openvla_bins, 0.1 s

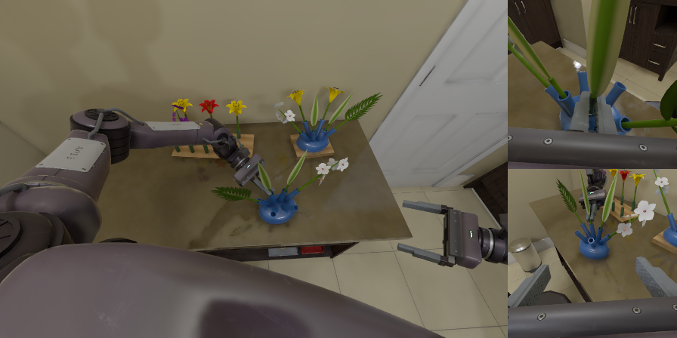R 373 137 505, -83 -14 55, 45 -74 49, 110. L 52 72 692, 71 70 2, -68 69 -25, 7. Base. Camera 745, 0 -55 -83

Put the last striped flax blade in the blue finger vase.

128 128 128 128 128 128 255 128 128 128 128 128 128 18 128 128 128
